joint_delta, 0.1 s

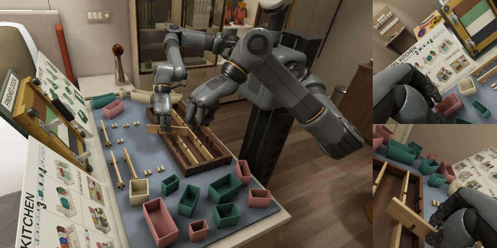R joints 81 60 -83 118 81 -38 16, 528 18 104, -1 7 -100, 44 90 5, 0, tips 17 38 123, 24 55 124, 6 54 124, -13 42 57. L joints 41 71 -7 120 69 -98 41, 553 302 310, 0 0 -100, -100 0 0, 15, tips 17 -31 123, 25 -63 124, 6 -63 125, -13 -41 66. Torso joints 658. Base. Camera 826 705 632, -41 -72 -56, -89 45 7

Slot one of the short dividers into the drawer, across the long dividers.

R503473516498580488393499t503521492i499488495m500491496r500499501 L500500500500500500500501t500500500i500500500m500500500r500500500 B500500500
